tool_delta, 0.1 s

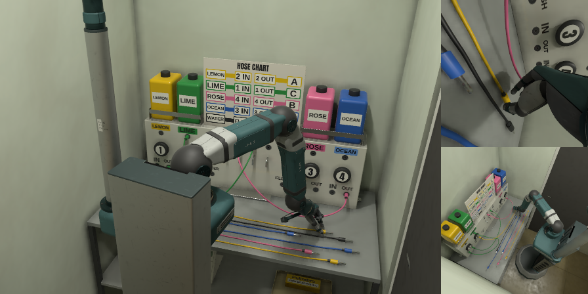R 410 1043 1369, 54 83 -15, 28 0 96, 14, tips 15 26 125, 15 67 125, 6 43 74. Base. Camera 1072, 0 45 89, 100 -1 0

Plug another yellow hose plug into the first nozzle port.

R505500508500500500501t500500500i500500500m500500500 B500500500
